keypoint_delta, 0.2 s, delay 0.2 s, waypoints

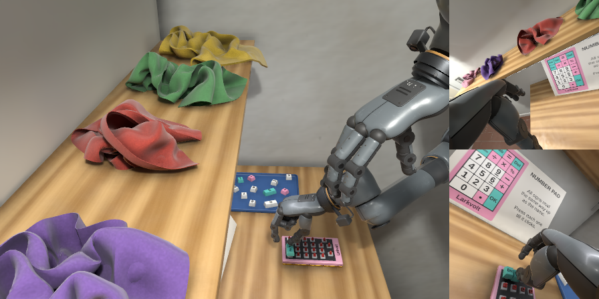R 125 665 796, -23 97 2, -90 -22 37, 6, tips 16 32 122, 25 65 125, 6 44 75, -13 40 67. L 186 298 481, 0 100 0, 95 0 32, 96, tips 17 13 122, 29 -106 123, 6 -107 125, -18 -107 121. Camera 715, -1 47 88, 100 3 0

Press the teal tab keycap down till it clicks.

R499495503509502500494498506t501491502i500499500m500500499r500500499 L495501502501499500501500498
